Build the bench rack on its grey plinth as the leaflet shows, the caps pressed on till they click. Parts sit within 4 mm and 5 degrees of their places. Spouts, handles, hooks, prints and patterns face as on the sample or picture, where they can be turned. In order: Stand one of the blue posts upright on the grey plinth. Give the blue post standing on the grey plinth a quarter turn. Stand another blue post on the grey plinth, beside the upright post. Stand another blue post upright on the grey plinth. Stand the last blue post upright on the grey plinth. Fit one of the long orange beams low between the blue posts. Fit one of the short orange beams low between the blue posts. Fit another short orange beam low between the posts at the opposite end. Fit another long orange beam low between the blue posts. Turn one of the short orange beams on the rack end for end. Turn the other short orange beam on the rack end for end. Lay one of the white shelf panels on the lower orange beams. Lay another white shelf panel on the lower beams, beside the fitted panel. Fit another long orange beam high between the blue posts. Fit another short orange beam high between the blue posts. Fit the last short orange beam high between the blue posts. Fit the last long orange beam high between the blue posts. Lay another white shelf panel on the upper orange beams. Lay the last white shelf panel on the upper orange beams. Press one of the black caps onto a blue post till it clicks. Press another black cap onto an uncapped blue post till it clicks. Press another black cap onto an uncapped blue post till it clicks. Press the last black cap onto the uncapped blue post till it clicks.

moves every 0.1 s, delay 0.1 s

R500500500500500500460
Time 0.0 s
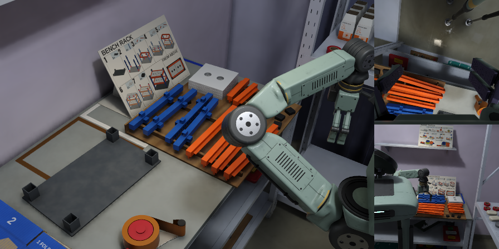C539 R612687486500600500471500404120e536653445

R498501503500499500460
R494502507500497499460
R487505515500495498460
R480507523500492497460
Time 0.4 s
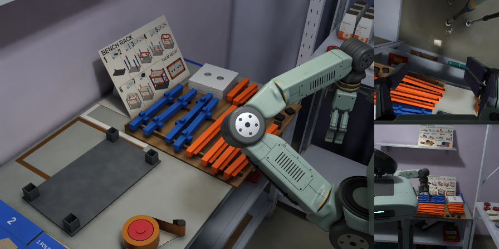C539 R610687488501600500474500403102e535653445

R472509530500489496460
R465511534501486495460
R460513535501485494460
R456514532501484494500
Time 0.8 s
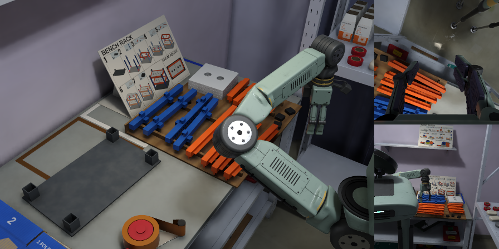C539 R599691499506600500488501401070e531659443

R453514526501484494500
R451513518501485494500
R449513512502485493500
R447513509503485493500
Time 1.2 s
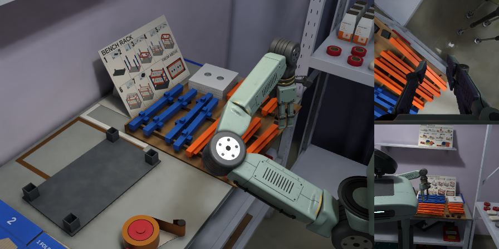C539 R576697511517598504515502401039e524668437

R447513505503485493500
R447512502503486493500
R446512499503485492500
R446511498503485493500
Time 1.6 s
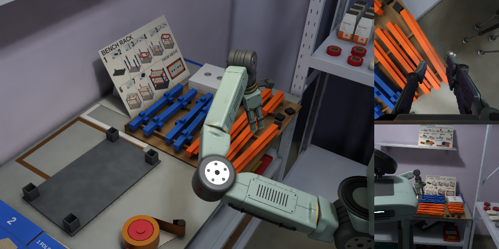C539 R553703513527595513536503407039e518677425

R447511497504486494500
R446511496505485494500
R446512496505485494500
R446512496504486494500
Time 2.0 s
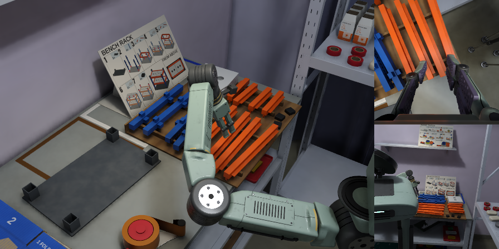C539 R530708511532591525556503417039e515686414

R446513495504486495500
R446513495505485496500
R446513495505485496500
R447513495505486496500
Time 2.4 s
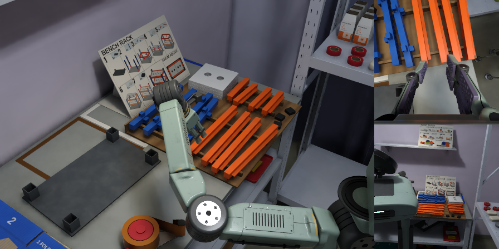C539 R506713509533586538573503432039e514693407

R447514495505486496500
R445515494505485496500
R446514494506485497500
R448514494506485497500
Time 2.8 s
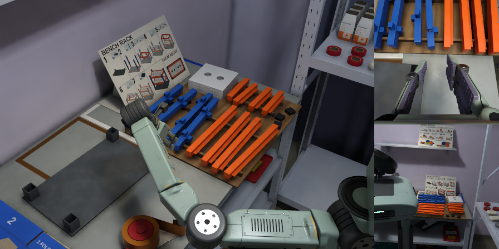C539 R483720507529581551586502449039e514698405

R451513494506486496500
R457511496505488497500
R468508497504491498500
R478504498503493499500
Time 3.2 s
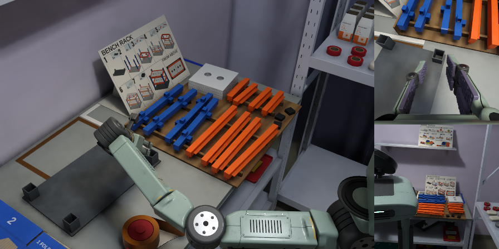C539 R465724504524575561593500464039e514701406

R489502500502496500500
hold
hold
R500499500
hold
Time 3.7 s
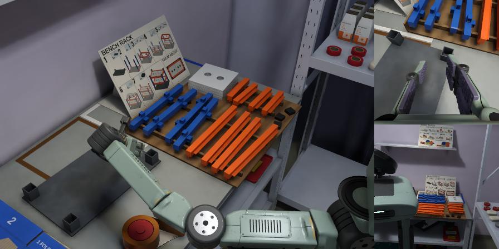C539 R459726504520573565596500470039e514702407

B502498495
B508492482
B516483465
B523476450
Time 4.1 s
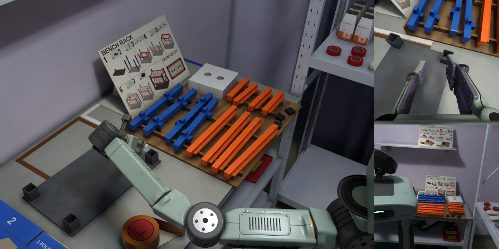C539 R460725508521573565595500469039e514702412

B526471440
B527470437
B526472441
B521477451
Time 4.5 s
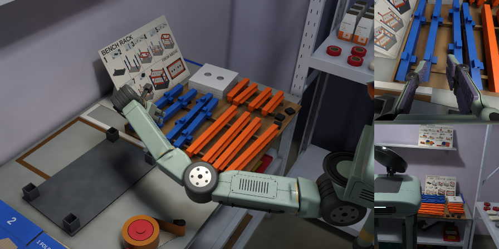C539 R473726548531573561589500455039e513702450

B515484465
B507493483
hold
hold
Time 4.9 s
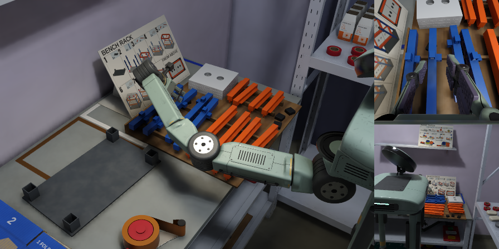C539 R491726584538574556582500443039e516702476

hold
hold
hold
R500500500
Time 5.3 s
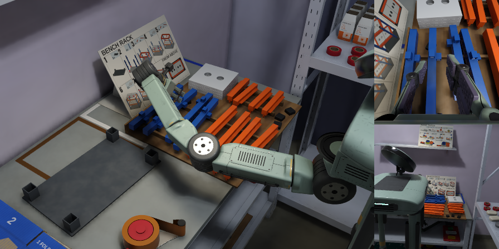C539 R491726583538573556583500444039e516702474

hold
hold
R499504501
R497510502
R495518504
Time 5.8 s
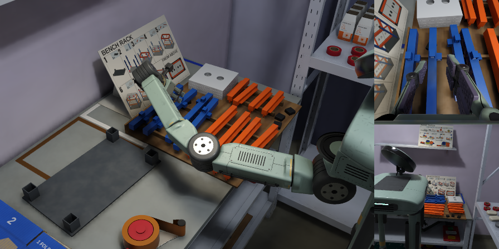C539 R490727583538573556583500444039e516702475

R494523505
R495523504
R498522502
R499519501
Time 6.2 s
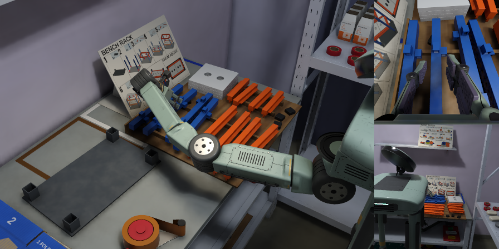C539 R488736585538573556583500444039e517705478

R500518500
R500514500
R500512500
R500507500
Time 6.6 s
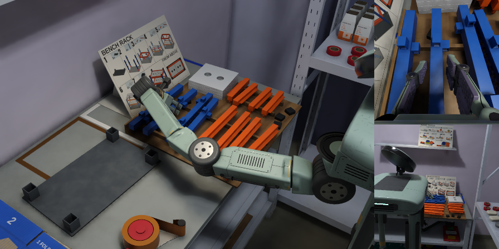C539 R488743585538573556583500444039e517709477

hold
hold
R500499500500500500475
hold
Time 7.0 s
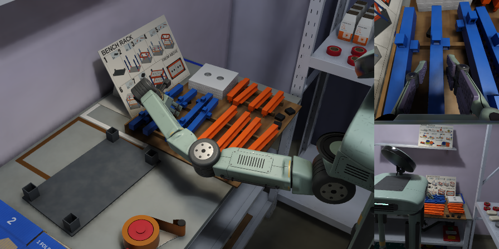C539 R488744585538573556583500444039e517710477

hold
hold
hold
hold
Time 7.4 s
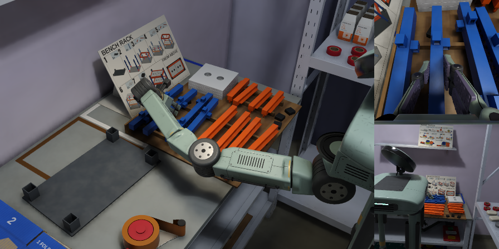C539 R488744585538573556583500444025e517710477

hold
hold
hold
hold
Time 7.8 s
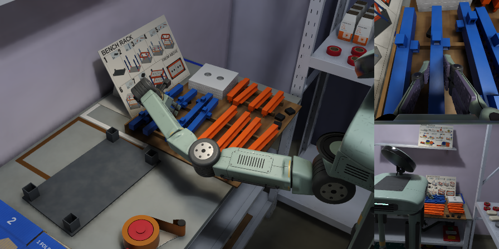C539 R488744585538573556583500444024e517710477

hold
R500495500
R500489500
R500479500
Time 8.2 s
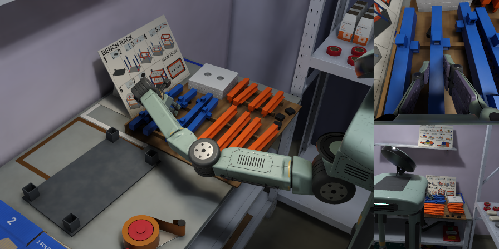C539 R488744585538573556583500444024e517710477

R500474500
R500477499
R500483499
R500491500
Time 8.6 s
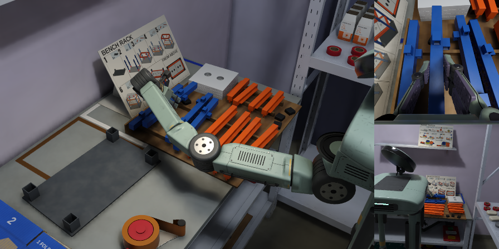C539 R488735585538573556583500444024e517705478

R500496500
hold
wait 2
R497497494499500501500
R493495488498500502500
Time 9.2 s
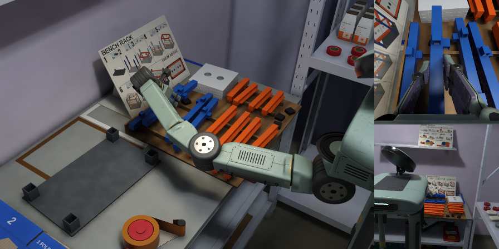C539 R488733585538573556583500444024e517704478

R487491478496500504500
R483488470493501506500
R478484461491501507500
R475482455490501508500
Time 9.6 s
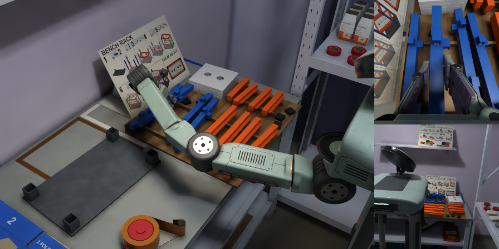C539 R483730576534579551582501443024e515700474

R473482452490500509500
R475482453490500510500
R474482452489500510500
R474483452489501510500
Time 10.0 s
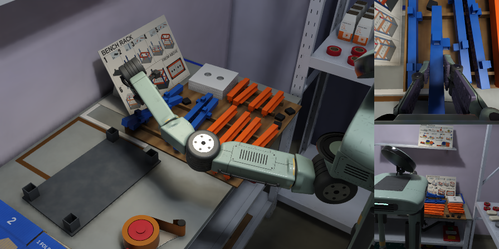C539 R472723556523589539582504443024e513691464

R474484452489501510500
R474484452489500510500
R475484451489499510500
R475484450488500511500
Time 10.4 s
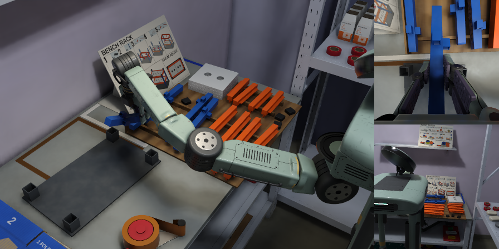C539 R463717538511596525581506441024e513683457

R474485450487500511500
R475486452487500511500
R475486450486499511500
R476486450486499510500
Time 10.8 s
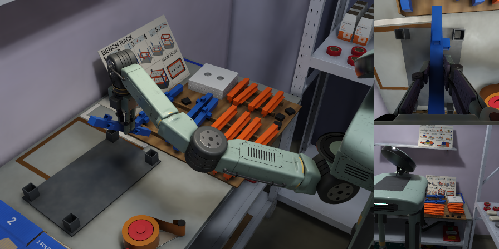C539 R450711514493600505579508440024e515675449

R476486451486499510500
R475487449485499510500
R476487450485499510500
R476487450485499510500
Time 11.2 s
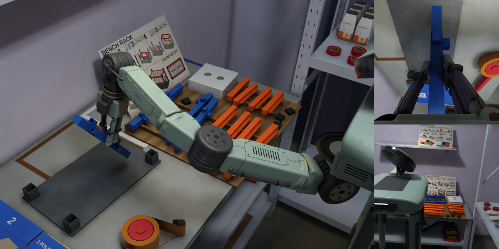C539 R440705492479596484579507439024e517669442

R477487452485499510500
R477487451484499509500
R478487453485499509500
R479488455486499509500
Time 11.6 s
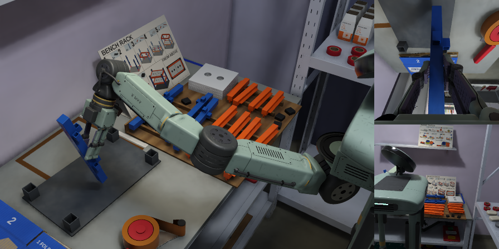C539 R431701473467588465579505439024e519665437

R480489459487500508500
R483490466488500507500e501501492
R488492475491499505500
R493495485495500503500
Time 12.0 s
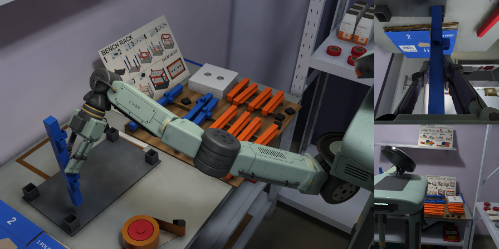C539 R421696452458572446579501439024e520664433

R496496492497500502500
hold
hold
hold
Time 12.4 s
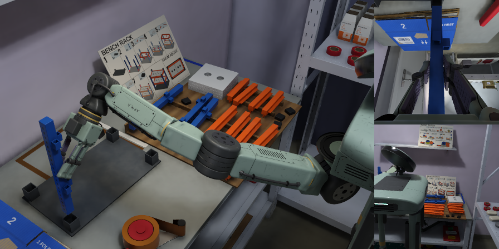C539 R419694448456568442580500440024e520664433

R501505501
R500512501
R500518500
R500521500
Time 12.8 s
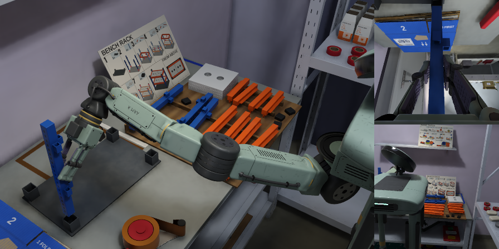C539 R419698448456568442580500440024e519665432

R500520500
R500518501
R501517501
R501517500
